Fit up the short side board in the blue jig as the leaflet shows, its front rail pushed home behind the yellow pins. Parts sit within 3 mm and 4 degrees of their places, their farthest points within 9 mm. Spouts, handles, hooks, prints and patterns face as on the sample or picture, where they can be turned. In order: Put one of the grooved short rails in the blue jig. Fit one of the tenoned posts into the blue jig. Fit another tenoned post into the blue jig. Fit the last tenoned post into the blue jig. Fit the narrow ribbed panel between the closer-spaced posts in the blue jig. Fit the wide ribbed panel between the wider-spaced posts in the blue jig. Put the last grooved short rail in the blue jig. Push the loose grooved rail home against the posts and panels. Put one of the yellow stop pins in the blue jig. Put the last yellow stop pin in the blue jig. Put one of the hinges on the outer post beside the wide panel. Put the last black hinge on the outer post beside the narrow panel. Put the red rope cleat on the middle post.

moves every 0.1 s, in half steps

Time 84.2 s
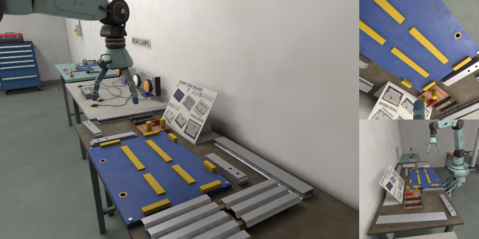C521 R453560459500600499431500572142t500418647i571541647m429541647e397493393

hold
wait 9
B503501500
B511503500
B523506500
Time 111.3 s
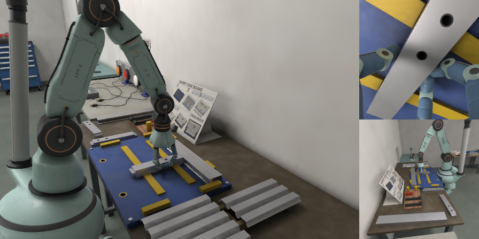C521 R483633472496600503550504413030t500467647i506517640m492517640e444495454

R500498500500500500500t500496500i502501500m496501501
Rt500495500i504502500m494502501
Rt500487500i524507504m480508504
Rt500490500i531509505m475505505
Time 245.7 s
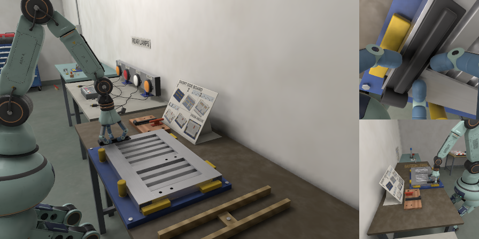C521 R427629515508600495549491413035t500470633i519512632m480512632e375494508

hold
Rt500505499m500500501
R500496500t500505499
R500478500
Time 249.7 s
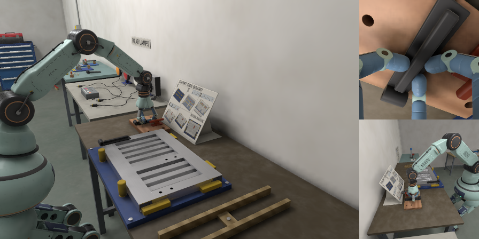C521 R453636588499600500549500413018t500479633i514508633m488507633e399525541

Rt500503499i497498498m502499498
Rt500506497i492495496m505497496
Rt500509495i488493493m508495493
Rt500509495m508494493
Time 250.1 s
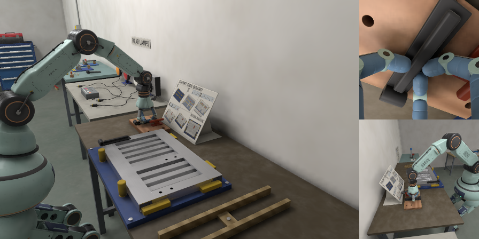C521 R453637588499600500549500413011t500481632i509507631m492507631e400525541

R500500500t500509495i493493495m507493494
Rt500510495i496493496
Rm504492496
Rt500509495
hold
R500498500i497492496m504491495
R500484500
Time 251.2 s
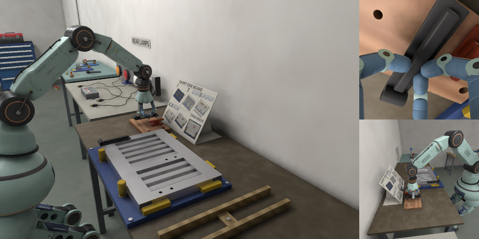C521 R453627588500600500549500413010t500481633i508507631m493506631e397520538

R508422454
R515444419
R519476389i499492497m502491496
R520496378
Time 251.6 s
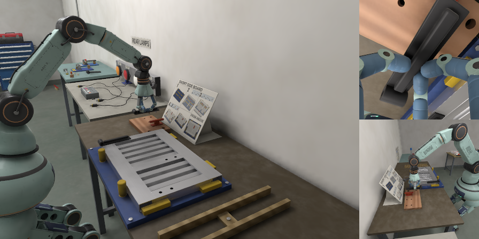C521 R456616575500600500549500413010t500481633i508507631m493506631e394511528

R521500376
R521502376
R520502378498498501500
R521502376
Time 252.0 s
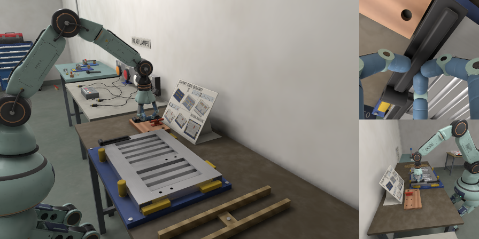C521 R460617545499600500549501413010t500481633i508506631m493506632e393506517

R520502378t500510493i500491496m501491496
R520502378
R521502376
R522502378t500510495i493495494m506494494
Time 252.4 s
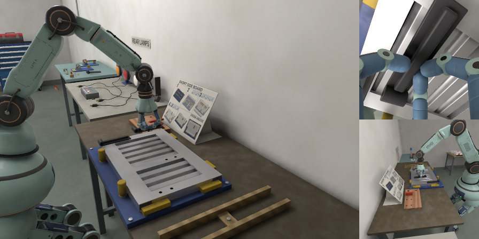C521 R464618518499600501550501413010t500481633i508506631m493506632e395504508

R521502376
R521502376
R520502378498498501500
R519502376
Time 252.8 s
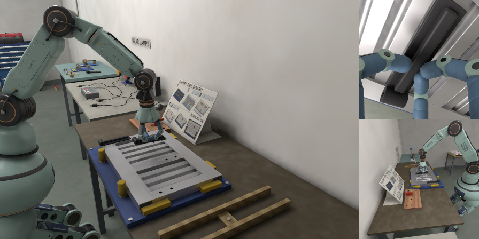C521 R468619495499600501550501413009t500481633i506507631m493507631e399505499

R521502376
R522502378
R521502376t500509494i496493495m506493493
R522502378
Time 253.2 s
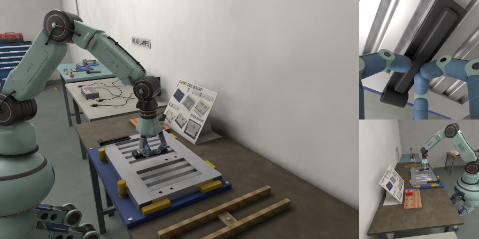C521 R473620465499600501550501414009t500481633i506507631m494507631e405509487

R522502378
R521502376
R520502380500498500500
R520504386
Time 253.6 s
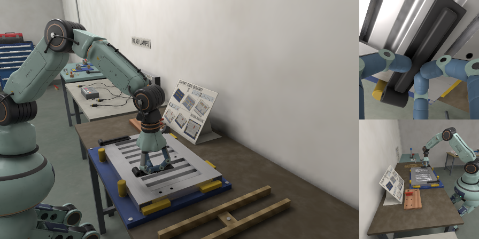C521 R477620441499600501550501414009t500481633i506507631m494507631e411516473

R516508402
R512512430
R507514459
R503510482
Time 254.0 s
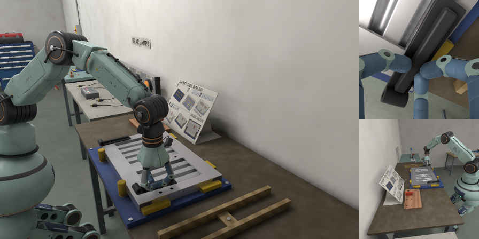C521 R480623422498600501551502414009t500481633i506507631m494507631e414524464

hold
hold
hold
hold
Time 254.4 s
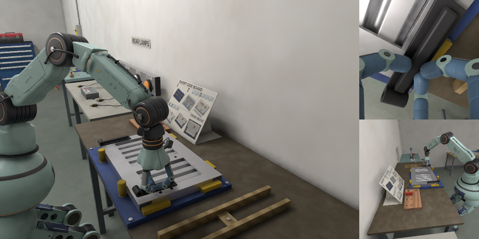C521 R480624421499600501551501414009t500481633i506507631m494507631e414524463

R499496502498500499500
R499494502495502489500i497492495m505492494
R499492502491504482500
R496496501494504485500
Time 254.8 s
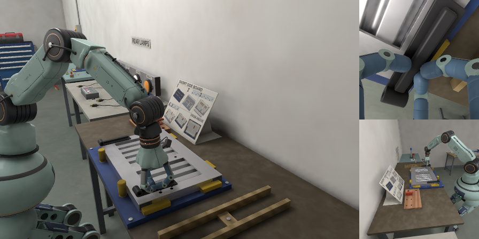C521 R480624421506600497550494413009t500481633i506507631m494507631e412521466

R498504501i495494494m506494493
R500508500
R500508500
R500508500
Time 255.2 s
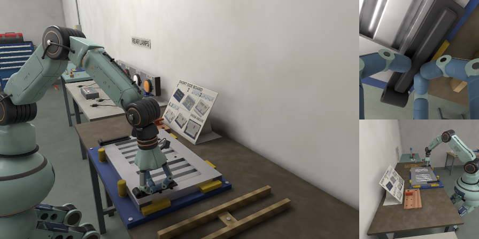C521 R480626421508600496549492413009t500481633i506507630m494507631e412520466

R500510500
R501510502
R501512502
R501508502
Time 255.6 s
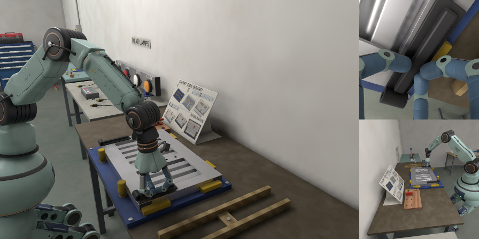C521 R480628421508600496549492413009t500481633i506507630m494507630e412521465

R501504502
hold
hold
R501500502t500511493i493492493m508492492
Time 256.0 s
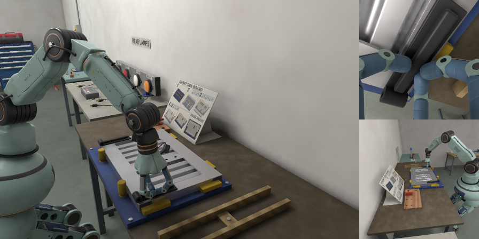C521 R480629421508600496549492413009t500481633i506507630m494507630e413521465

R500502500t500510494i493493493m508493492
Rt500503498i497497498m503497498
Rt500499500i501501500m499500500
Rt500496500i503502500m497502500
Rt500495500i505503500m495503500
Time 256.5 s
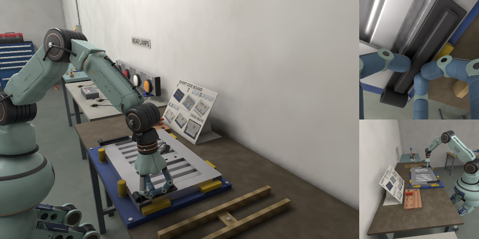C521 R480629421508600496549492413012t500480633i507508630m493508631e413522465

Rt500494500i509504501m490504501
Rt500495501i509502502m490503502
Rt500496500i507501502
R500498500i504500501m496500501
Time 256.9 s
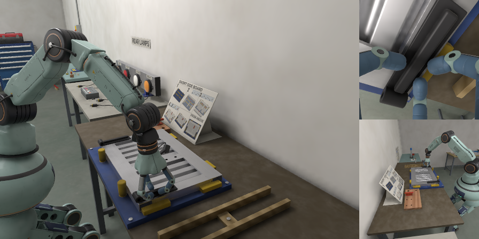C521 R480629421508600496549492413027t500475633i516511631m483511632e413522465

R500480500i503500501
R499458504t500502500
R497444528t500505500
R495444557t500502500i503502500m497502500
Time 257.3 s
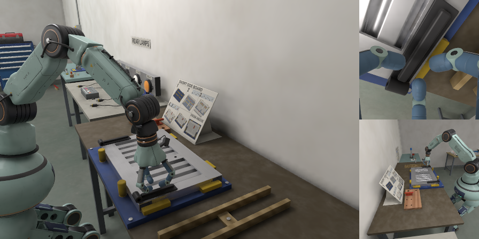C521 R480622423508600496549492413029t500475633i519511632m481511632e410518468

R493466591501500502500
R493490614
R492502625501500504500
R492502625
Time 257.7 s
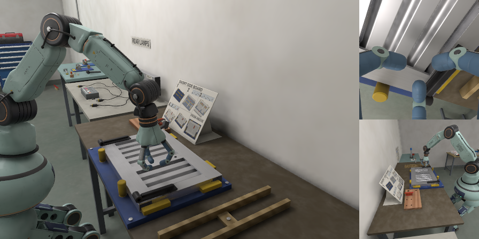C521 R478617446507600496549493413033t500476633i521512632m479512632e406510481

R491502623502500501500
R492504627502500501500
R492504625503500503500
R492502625
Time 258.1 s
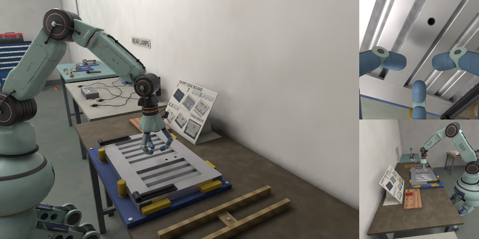C521 R476618473506600496549494413033t500475633i521512632m479513632e402507493

R490504626
R491502623502500501500
R491504623503500503500
R492504625
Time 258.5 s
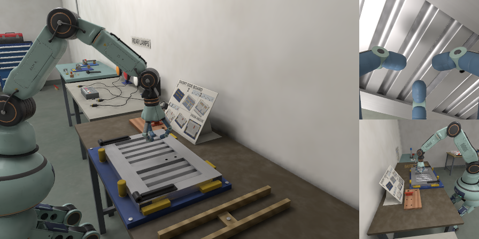C521 R475619500504600497549495413033t500475633i521512632m479513632e400507503

R492504627503500503500
R492502625
R491504623
R491504623502500501500
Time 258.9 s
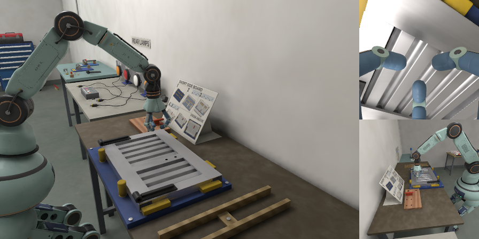C521 R473619528503600497549496413033t500475633i521512632m479513632e400509513

R491502623
R491502623503500503500
R492502627
R491504623502500501500
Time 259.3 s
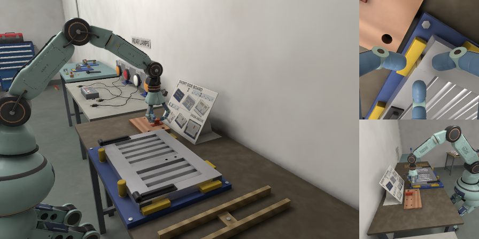C521 R471620555501600498549498413033t500475633i521512632m479513632e402515524

R491504617502500501500
R492504604
R494502576502500501500
R497502549
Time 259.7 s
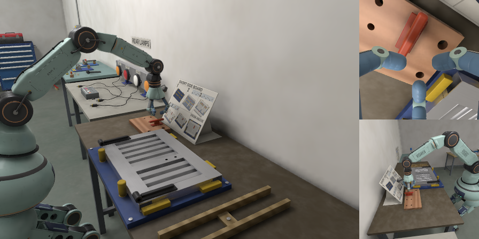C521 R470621577500600499549499413033t500475633i521512632m479513632e403523534

R499500525
hold
R500500500
hold
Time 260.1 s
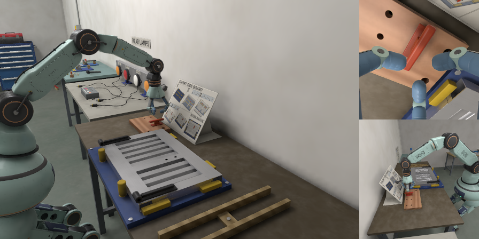C521 R469621581500600499549499413033t500475633i521512632m479513632e404524535

R499504498
R499518498
R501534498
R502542499
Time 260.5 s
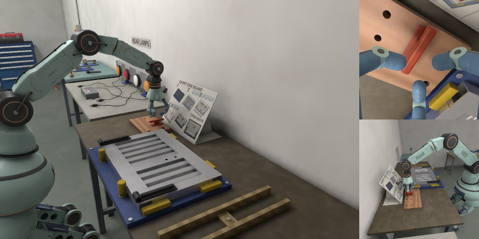C521 R469625580500600499549499413033t500475633i521512632m479513632e404526535

R500544500
R500540500
R500532500
R500518500
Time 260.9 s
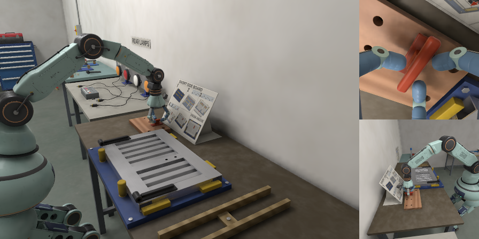C521 R470632580500600499549499413033t500475633i521512632m479513632e406529537

hold
hold
R500500500t500506500i496498500m504498500
hold
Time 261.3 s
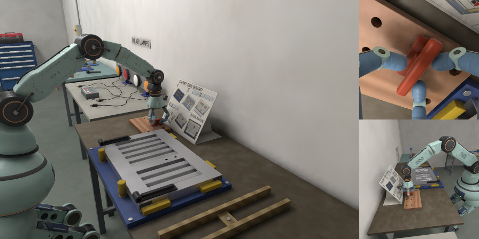C521 R469634580500600499549499413029t500478633i520512632m480512632e406529537

Ri496498500m504498500
Rt500503500i496497500m504497500
Rt500503500i496497500m504497500
Rt500503500m504497500
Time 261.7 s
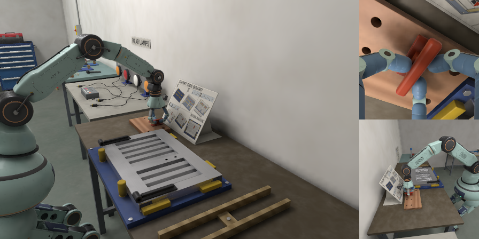C521 R469634580500600499549499413021t500482633i516510633m484510633e407529537

Rt500498500i501500500m504497500
Rm505497500
Rm502498500
Rt500505498i495497498m504497497
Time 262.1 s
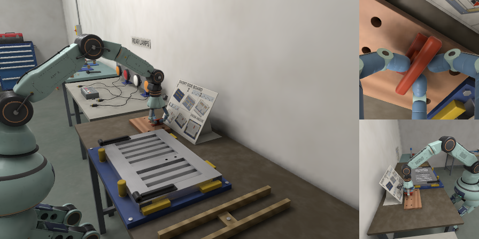C521 R469634580500600499549499413020t500480633i517510633m487508633e406529537

Rt500509496i490494495m507495494
Rt500511494i487493492m510493491
hold
Rt500510495i494493495m507492494
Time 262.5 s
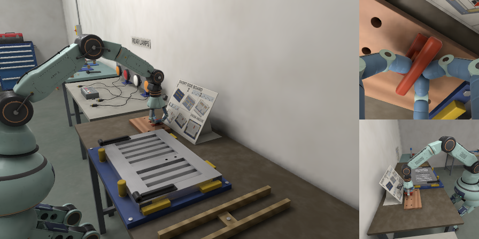C521 R469634580500600499549499413011t500483633i508508630m492508630e407529537

Rt500510494i497493497
Rm504492495
hold
R500496500i498492497m504491496
R500482500
R500466500
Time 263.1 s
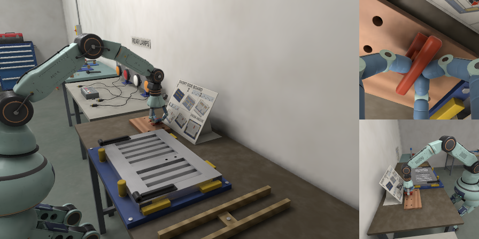C521 R469632580500600499549499413010t500483633i508508630m493508631e406529537

R500450500m503490495
R500444494
R509442464
R515450429t500511493i499492497m502490495
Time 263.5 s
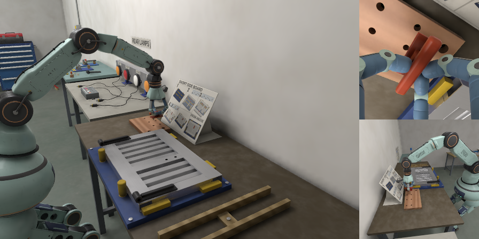C521 R471620575500600499549499413010t500482633i508508630m493508631e404523533

R522470400
R525490383
R528500378
R527500380t500511492i500491497m501490495
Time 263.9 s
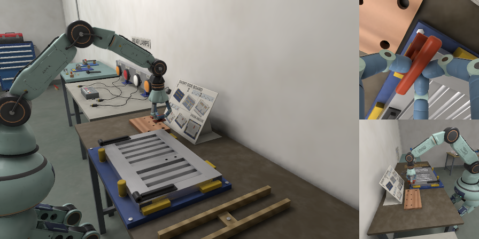C521 R476618550500600500549500413010t500482633i508508630m493508631e404516523

R526500378
R526498378
R526500378
R527500380i501491498m500490496
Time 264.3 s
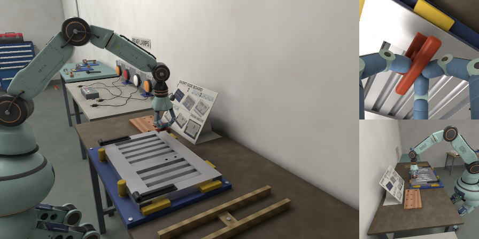C521 R481618527500600500549500413010t500482633i508507630m493507631e406513512

R527500380
R527500376
R528500378
R527498380
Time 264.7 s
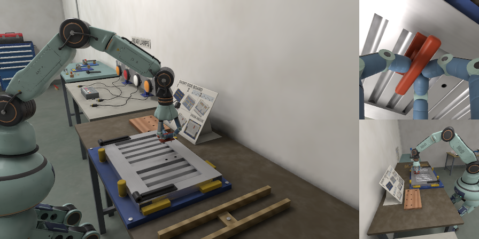C521 R486618500500600500549500413010t500482633i508507631m492507631e410515501

R523502392
R522506400
R516512431
R509514458
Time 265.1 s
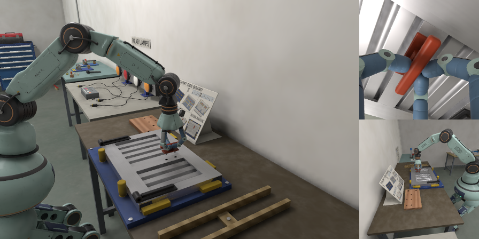C521 R491620479500600500549500413011t500482633i508507631m492507631e414518492

R503510482
R501502496t500512491i502491497
hold
hold
R500500500
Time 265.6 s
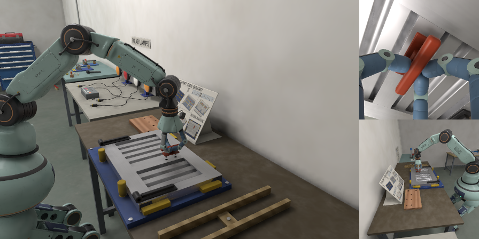C521 R491621477500600500549500413011t500482633i509507630m492507631e415519491

R500504500498500499500
R499508498
R500510500
R500510500
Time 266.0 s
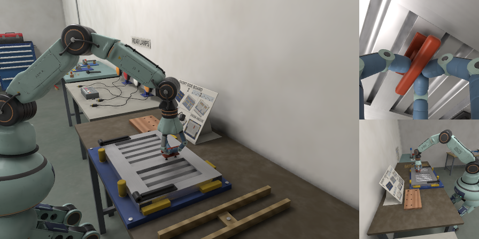C521 R491624477500600499549499413011t500482633i509507630m492507631e415520491

R500510500
R500510500
R500510500
R498510501
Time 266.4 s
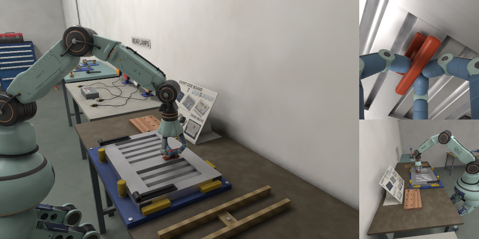C521 R491626477500600499549499413011t500482632i509507630m492507631e416521491

R498508501
R500504500
hold
hold
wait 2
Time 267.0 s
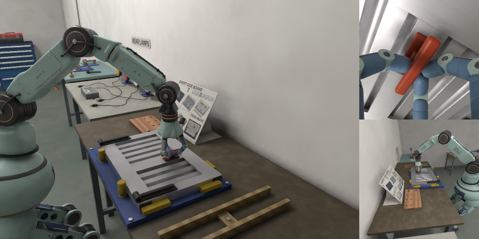C521 R491627477501600499549499413011t500481632i509507630m492507630e416521491

hold
hold
hold
hold
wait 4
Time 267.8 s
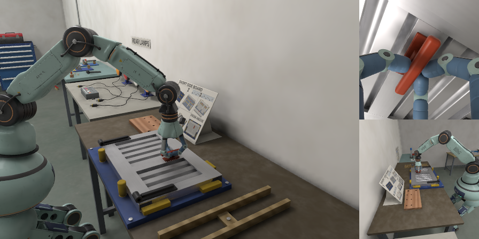C521 R491627477501600499549499413011t500481632i509507630m492507630e416521491

Rt500519486i496488495m505488493
Rt500517488i493493494m508492493
Rt500506496i498496498m502496498
Rt500498500i501500500m499500500
Rt500496500i504501500m496501500
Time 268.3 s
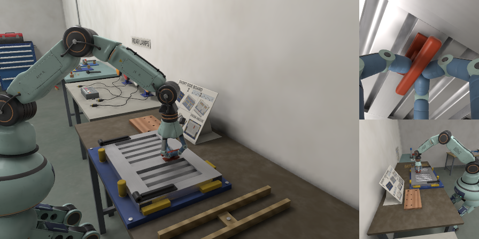C521 R491627477501600499549499413011t500481632i508508630m493508630e416521491

Rt500494500i506502500m494502500
Rt500494500i511504501m488504501
Rt500498500i509503502m490503502
Rt500501500i506502502
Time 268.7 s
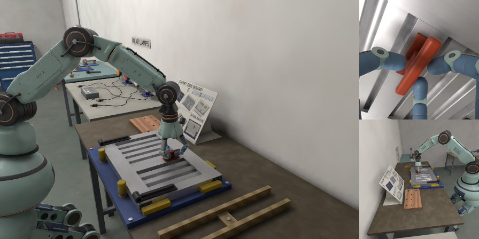C521 R491627477500600499549499413025t500475632i515510630m485510631e416521491

R500498500
R500484500i501500501
R500464500
R496440499
